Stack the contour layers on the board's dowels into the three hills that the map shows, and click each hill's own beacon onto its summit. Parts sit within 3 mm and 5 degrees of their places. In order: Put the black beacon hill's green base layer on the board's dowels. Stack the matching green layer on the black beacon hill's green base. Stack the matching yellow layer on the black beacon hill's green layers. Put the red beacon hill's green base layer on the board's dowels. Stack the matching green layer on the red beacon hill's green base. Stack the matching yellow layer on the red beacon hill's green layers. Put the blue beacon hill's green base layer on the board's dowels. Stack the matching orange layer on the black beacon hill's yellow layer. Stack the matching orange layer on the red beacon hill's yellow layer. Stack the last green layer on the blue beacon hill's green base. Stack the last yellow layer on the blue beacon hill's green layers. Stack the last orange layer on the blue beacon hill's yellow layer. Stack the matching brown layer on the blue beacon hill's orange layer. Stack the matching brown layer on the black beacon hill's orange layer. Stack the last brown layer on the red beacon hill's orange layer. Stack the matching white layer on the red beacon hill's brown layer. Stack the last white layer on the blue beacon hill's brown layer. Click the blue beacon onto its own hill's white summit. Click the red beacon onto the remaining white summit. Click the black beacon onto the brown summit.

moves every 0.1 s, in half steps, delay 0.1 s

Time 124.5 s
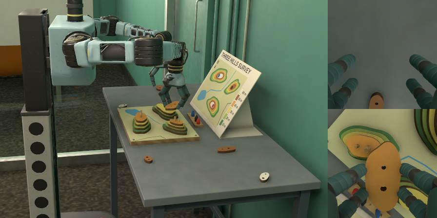C520 R513645676500600499408500540039t519474630i519529631m481528631r481473631e488576605 L502654783500600499401500484068t519542631i519458631m481458631r481542631e432591814

R469502637502390499500 L487522650502514499500
R474500621502404499500 L489518631502512499500
R480500586502430499500 L491512593502508499500
R486500555502454499500 L495506557502506499500
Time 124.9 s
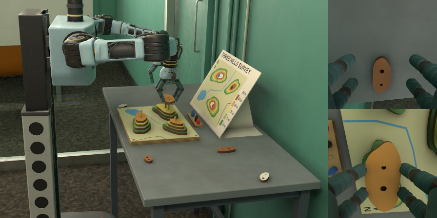C520 R508645699499600499403499478039t519474630i519529631m481528631r481473631e494578625 L500658809500600499400500493068t519542631i519458631m481458631r481542631e425590816

L496502527
L498500508
hold
hold
